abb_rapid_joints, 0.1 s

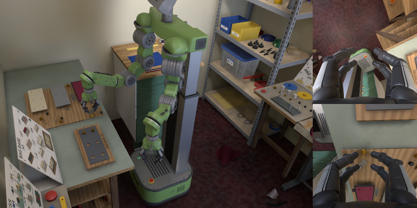R joints -14 -3 49 72 101 165 117, 494 -111 898, 0 -6 -100, 100 0 0, 27, tips 18 -22 147, 18 22 147, -18 22 147, -18 -22 147. L joints 48 -30 87 60 111 159 -150, 326 472 944, 0 0 -100, 85 -52 0, 40, tips 18 28 147, 18 -28 146, -18 -28 146, -18 28 146. Torso joints 712. Base. Camera 763 1345 2031, -37 -71 -60, -90 43 4
T_ROB_R: MoveAbsJ [-13.9,-3.0,48.9,71.9,100.7,165.0,116.5], vmax, fine, tool0;
T_ROB_R: g_MoveTo 27.4;
T_ROB_R: Set_thumb [18.4,-21.8,146.7];
T_ROB_R: Set_index [18.4,21.7,146.7];
T_ROB_R: Set_middle [-18.4,22.2,146.6];
T_ROB_R: Set_ring [-18.4,-22.1,146.7];
T_ROB_L: MoveAbsJ [48.5,-29.6,86.6,59.9,110.7,158.9,-149.5], vmax, fine, tool0;
T_ROB_L: g_MoveTo 39.5;
T_ROB_L: Set_thumb [18.4,27.6,146.9];
T_ROB_L: Set_index [18.4,-27.9,146.1];
T_ROB_L: Set_middle [-18.4,-27.9,146.1];
T_ROB_L: Set_ring [-18.4,27.9,146.1];
Set_torso [712.0];
Set_base [0.0,0.0,0.0];

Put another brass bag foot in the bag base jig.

T_ROB_R: MoveAbsJ [-13.2,-4.3,50.2,71.1,100.9,165.3,124.7], vmax, fine, tool0;
T_ROB_R: g_MoveTo 27.3;
T_ROB_R: Set_thumb [18.4,-21.7,146.7];
T_ROB_R: Set_index [18.4,21.6,146.7];
T_ROB_R: Set_middle [-18.4,22.3,146.6];
T_ROB_R: Set_ring [-18.4,-22.2,146.6];
T_ROB_L: g_MoveTo 39.7;
T_ROB_L: Set_index [18.4,-28.2,146.2];
T_ROB_L: Set_middle [-18.4,-28.2,146.2];
T_ROB_L: Set_ring [-18.4,28.3,146.2];
Set_base [-0.2,-0.1,0.0];
